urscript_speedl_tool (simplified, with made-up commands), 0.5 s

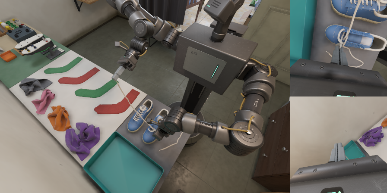R -163 471 435, -56 26 -78, -57 56 60, 1. L 41 788 273, -21 97 15, 59 0 81, 2. Base. Camera 920, -4 83 56, 100 4 0

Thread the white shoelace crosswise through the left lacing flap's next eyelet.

right: speedl(in_tool([0.029, -0.002, -0.004, 0.00, 0.00, 0.00]), a=5)
right: rq_move(255)
left: speedl(in_tool([-0.019, 0.091, 0.025, 0.00, 0.00, 0.00]), a=5)
left: rq_move(255)
set_base([0.000, 0.000, 0.000])
